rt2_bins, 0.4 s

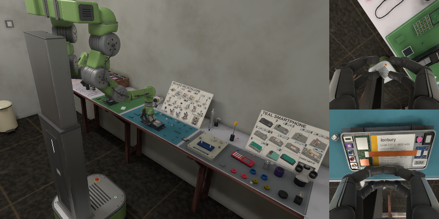R 431 -169 27, -1 1 -100, 0 -100 -1, 0, tips 19 -6 128, 18 5 128, -18 6 131, -18 -6 132. L 363 490 143, 0 0 -100, 81 -58 0, 19, tips 19 17 131, 18 -17 131, -18 -17 131, -18 17 131. Base. Camera -521 -1075 807, 70 56 -45, 65 -76 7

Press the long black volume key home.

0 127 128 127 128 128 128 255 128 131 127 128 125 126 128 124 124 128 132 125 127 128 128 128 128 128 218 128 128 128 128 128 128 128 128 128 128 128 128 128 128 128
